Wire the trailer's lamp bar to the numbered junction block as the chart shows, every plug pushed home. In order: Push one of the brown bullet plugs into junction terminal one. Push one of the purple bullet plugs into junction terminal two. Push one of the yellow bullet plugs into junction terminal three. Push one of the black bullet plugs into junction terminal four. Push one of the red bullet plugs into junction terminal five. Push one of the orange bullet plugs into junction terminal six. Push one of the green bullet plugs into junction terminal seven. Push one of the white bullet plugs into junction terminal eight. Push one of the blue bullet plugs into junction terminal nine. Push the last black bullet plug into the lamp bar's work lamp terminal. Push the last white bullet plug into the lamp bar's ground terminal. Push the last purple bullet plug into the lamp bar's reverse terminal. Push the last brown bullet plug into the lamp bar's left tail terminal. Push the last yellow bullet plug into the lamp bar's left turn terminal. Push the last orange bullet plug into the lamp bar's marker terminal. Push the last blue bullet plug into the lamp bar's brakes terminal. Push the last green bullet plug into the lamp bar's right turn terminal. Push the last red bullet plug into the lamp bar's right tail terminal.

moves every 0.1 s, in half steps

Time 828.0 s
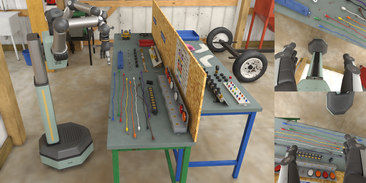C529 R441677695499600500464499593126t500425645i523574647m500574647r477574647e372603663 L428674796500600500536500407126t500576645i523426647m500426647r477426647e357600832

R496498501 L496498501
R496494501 L496494501
R496482501e504484501 L497482503e503486497
R496466501e504466501 L497468503e504468499
R497452503e503456503 L496454501e503458497
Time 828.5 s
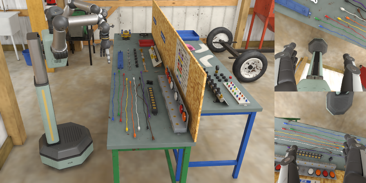C529 R441672694499600501464499593126t500425645i523574647m500574647r477574647e371599663 L428669796500600500536500407126t500576645i523426647m500426647r477426647e356596831

R497444503e502452508 L496446501e500456492
R496446501e502454508 L496448501e500456492
R498452500e503456503 L496452501e501458494
R498458500e504460501 L496458501e503460497
R496460501e504460501 L498460500e504460499
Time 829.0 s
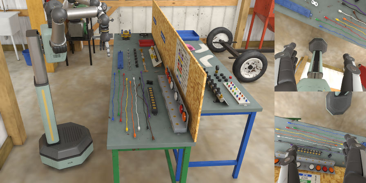C529 R441659694499600501464499593126t500425645i523574647m500574647r477574647e371587664 L428656796500600500536500407126t500576645i523426647m500426647r477426647e356584830

R497460503e504460501 L497460503e504462499
R497460503e504460501 L497460503e504462499
R496470501e507466494 L496472501e507466504
R496484501e507480494 L496486501e507480504
hold
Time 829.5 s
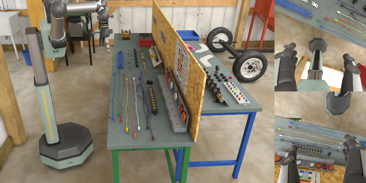C529 R441652695499600501464499593126t500425645i523574647m500574647r477574647e372577663 L428649796500600500536500407126t500576645i523426647m500426647r477426647e357575832

hold
hold
hold
hold
Li500496498r500496498
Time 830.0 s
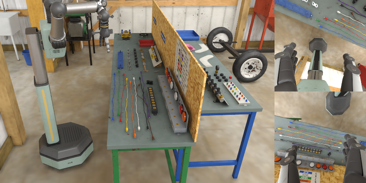C529 R441652695499600501464499593126t500425645i523574647m500574647r477574647e372578663 L428649796500600500536500407126t500576645i523426647m500426647r477426647e357575832

Li500487494r500487494
Li500480490r500480490
Li500477485r500477486
Li500484488r500484488
Li500491493r500491492
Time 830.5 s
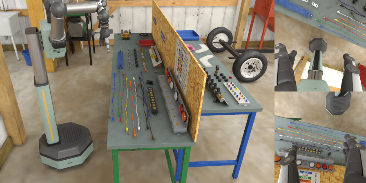C529 R441652695499600501464499593126t500425645i523574647m500574647r477574647e372578663 L428649796500600500536500407126t500576645i523403634m500426647r477402633e357575832

Lr500496496
Li500496496r500498498
R496498499 L500498502t500498500i500498498m500502500r500495496
R497498478 L522498499496492499500t500495500m500505500
R499498453e483490506 L551504496491482498500t500492500i500499499m500508500
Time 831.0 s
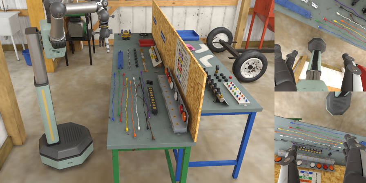C529 R441652691499600501464499593126t500425645i523574647m500574647r477574647e371578662 L432649796501600498540498408125t500572645i523398629m500430647r477400631e358576831

R502498430e477488507 L560532494487474499500t500490500m500509500
R502498413 L555562497485468499500t500490500m500510500
R503498407 L543584500485466499500t500491500m500511500
R501496407 L531590501486466501500t500493500m500511500
R497496410 L521592501487464505500t500494500m500511500
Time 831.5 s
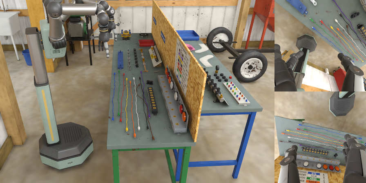C529 R443652667499600501464498593126t500425645i523574647m500574647r477574647e366577661 L445669795502599486566488425096t500559646i523398629m500446647r477398630e372590838

R498498420 L516582500489464505500t500494500m500511500
R498498433 L514578499489464507500t500493499m500511496
R499498451 L512574499489466507500t500493499m500511492
R497498472 L511572502491464504500t500492499m500511488
L509568504491464504500t500492498m500510487
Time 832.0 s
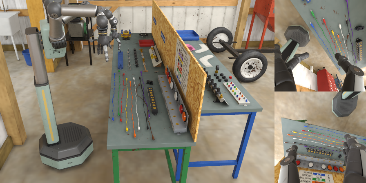C529 R443653653499600501464499593126t500425645i523574647m500574647r477574647e367578661 L450691794502597477587487453068t500550645i523398629m500464637r477398630e380607847

R497496503 L509562504489464507500t500491495m500510491
L509558502489466507500t500490492m500510496
L510556500489466505500t500490489m500510499
L512554499489466505500t500490488m500505500
L510554500489464507500t500490491m500505500
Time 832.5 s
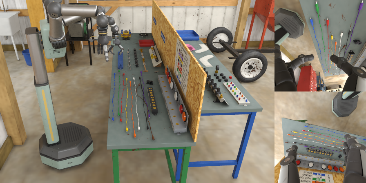C529 R443652653500600501464499593126t500425645i523574647m500574647r477574647e367578661 L453707794505595468598490486040t500534632i523398629m500477631r477398630e384622854

L513552501489464507500t500492495
L513550501491464506500t500493499
L514548499491464506500t500494500
L518544498489464507500t500494501
L520540499489466505500t500496499i500501501m500504498r500500499
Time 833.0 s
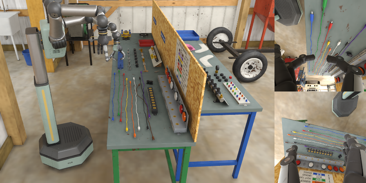C529 R443652653500600501464499593126t500425645i523574647m500574647r477574647e367578661 L458721794510592462598497520027t500525629i523398629m500480631r477398630e386635857

L525532500489466505500t500500501i500499500m500500499r500499499
L531522501491464504500t500498500m500499500
L536516498491464504500m500498501r500496496
L538516495489464505500r500497497
L526532498489466505500r500497497
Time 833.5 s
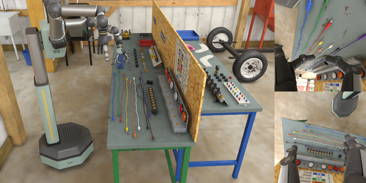C529 R443652653500600501464499593126t500425645i523574647m500574647r477574647e367578661 L468728793519589459585505552025t500523629i523398630m500480631r477400631e387645855

L512548499491466506500r500498498
L502536501495478505500
hold
hold
hold
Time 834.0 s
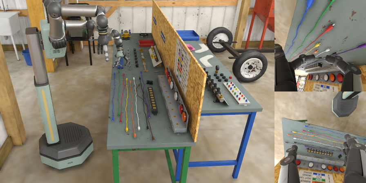C529 R443652653500600501464499593126t500425645i523574647m500574647r477574647e367577661 L470734793522588458578510562025t500522629i523399630m500479631r477400632e387651855

hold
hold
R497496503 L497498503
R495496503 L495496503
hold
hold
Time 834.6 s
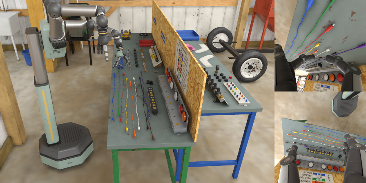C529 R443652653500600501464499593126t500425645i523574647m500574647r477574647e367577661 L469734793522588459578510562025t500522629i523399630m500479631r477400632e387651855

hold
hold
B500499500
B500496499
B501492498
B501487497
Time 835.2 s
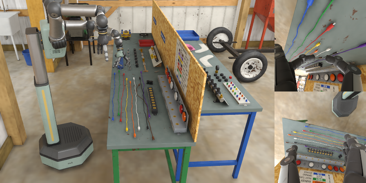C529 R443652652500600500464499593126t500425645i523574647m500574647r477574647e367577659 L470734791522588458578510562025t500522629i523399630m500479631r477400632e388651853

B501482496
R498500499 B502476495
B502472494
B502469493
B502465492
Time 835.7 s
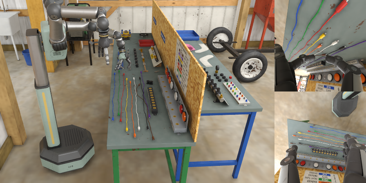C529 R447652637499600501466499594126t500425645i523574647m500574647r477574647e370577646 L476734776521588458579510560025t500522629i523399630m500479631r477400632e396651840

B503460491
B503457490
B503454489
B503451488
B503447488
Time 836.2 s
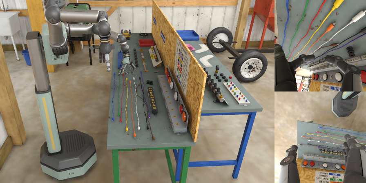C529 R452652609500600501470499595126t500425645i523574647m500574647r477574647e376577622 L486734747519588457582510557025t500522629i523399630m500479631r477400632e408651814

B503445488
B504443487
B504439486
B504438486
B504437486
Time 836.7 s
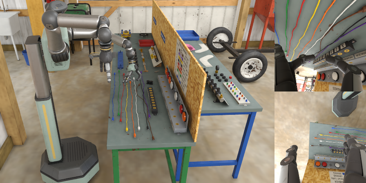C529 R457652573500600501475499597126t500425645i523574647m500574647r477574647e381577589 L498734709517588456584510553025t500522629i523399630m500479631r477400632e424651780

B504436485
B504435485
B504434485
B504435486
B504436486
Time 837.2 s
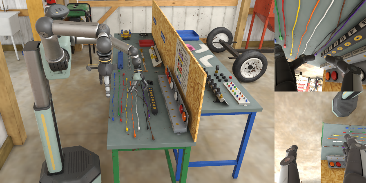C529 R460652532500600501480499598126t500425645i523574647m500574647r477574647e386577553 L509734665515588455587510548025t500522629i523399630m500479631r477400632e439651741

B504437485
B504437485
B504439486
B503441487
B503442487
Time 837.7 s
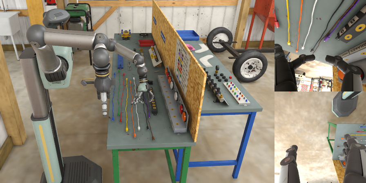C529 R461652493500600501486499599126t500425645i523574647m500574647r477574647e388577518 L517734623512588455590510543025t500522629i523399630m500479631r477400632e451651703

B503445488
B504447488
B503450488
B503453489
B503456490
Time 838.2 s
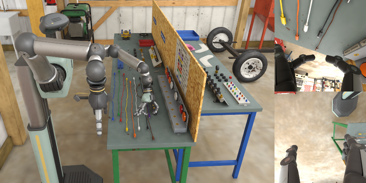C529 R460652461500600501490499600126t500425645i523574647m500574647r477574647e388577488 L522734588510588454592510539025t500522629i523399630m500479631r477400632e460651670

B503461491
B502464492
B502469493
B502472494
B502477495
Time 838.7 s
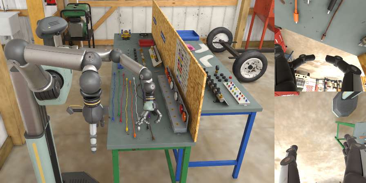C529 R459652439500600501493499600126t500425645i523574647m500574647r477574647e388577469 L525734564509588454593510536025t500522629i523399630m500479631r477400632e465651649

B502482496
B501487497
B500491498
B500496499
hold
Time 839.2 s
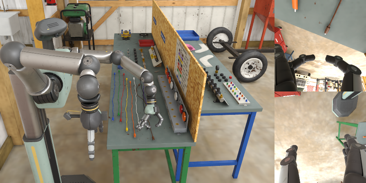C529 R458652431500600501494499600126t500425645i523574647m500574647r477574647e387577462 L525734556508588454593510535025t500522629i523399630m500479631r477400632e466651641

hold
hold
hold
hold
hold
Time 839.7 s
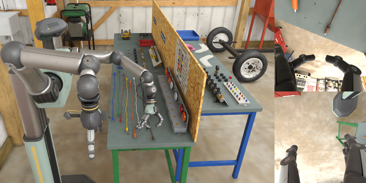C529 R458652432500600501494499600126t500425645i523574647m500574647r477574647e388577462 L525734557508588454593510535025t500522629i523399630m500479631r477400632e466651641

hold
hold
L497514505
L495530505
L493536506498498500500
